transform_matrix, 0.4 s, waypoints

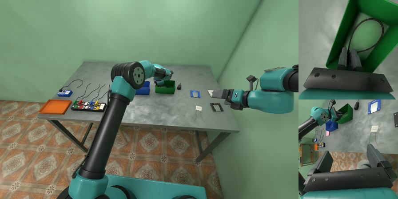R 486 -299 279, 60 52 -61, 16 -83 -54, 94. L 826 -8 53, 35 -23 -91, -92 -26 -29, 11. Camera 49 9 700, 67 8 -74, 11 -99 0
right matrix: 0.783 0.160 0.601 0.486 -0.226 -0.827 0.515 -0.299 0.579 -0.539 -0.611 0.279; gripper: 0.094
left matrix: 0.172 -0.922 0.347 0.826 -0.938 -0.261 -0.230 -0.008 0.302 -0.286 -0.910 0.053; gripper: 0.011

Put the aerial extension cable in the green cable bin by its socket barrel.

left matrix: 0.171 -0.922 0.346 0.826 -0.938 -0.261 -0.230 -0.007 0.302 -0.285 -0.910 0.054; gripper: 0.026
